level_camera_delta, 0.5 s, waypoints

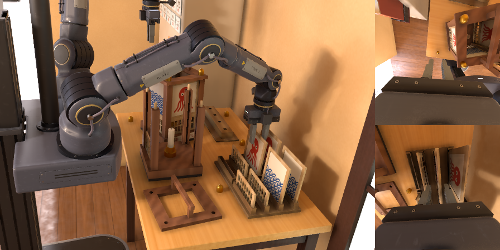R 281 610 1156, 0 100 0, 97 0 26, 32. L -126 393 1572, 1 100 0, 33 0 -95, 20. Base. Camera 756, 3 44 90, 100 -6 0

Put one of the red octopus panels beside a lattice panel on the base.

R500500500500500500468 B500500500
